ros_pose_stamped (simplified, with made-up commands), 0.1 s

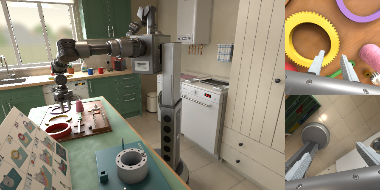R 372 -228 346, 0 0 -100, 50 -87 0, 110. L 465 524 68, 0 0 -100, -9 -100 0, 39. Base. Camera -502 1187 482, 46 -83 -31, -88 -47 -4
right_pose: {position: {x: 0.3725, y: -0.2276, z: 0.3457}, orientation: {x: -0.966, y: -0.260, z: -0.001, w: 0.000}}
right_gripper: {position: 0.1100}
left_pose: {position: {x: 0.4649, y: 0.5236, z: 0.0684}, orientation: {x: 0.999, y: -0.046, z: 0.001, w: 0.001}}
left_gripper: {position: 0.0388}
base: {forward: 0.0000, left: 0.0000, turn_left: 0.000}

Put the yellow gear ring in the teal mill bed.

right_pose: {position: {x: 0.3725, y: -0.2280, z: 0.3455}, orientation: {x: -0.966, y: -0.260, z: -0.001, w: 0.001}}
left_pose: {position: {x: 0.4661, y: 0.5194, z: 0.0462}, orientation: {x: 0.999, y: -0.042, z: 0.001, w: 0.001}}
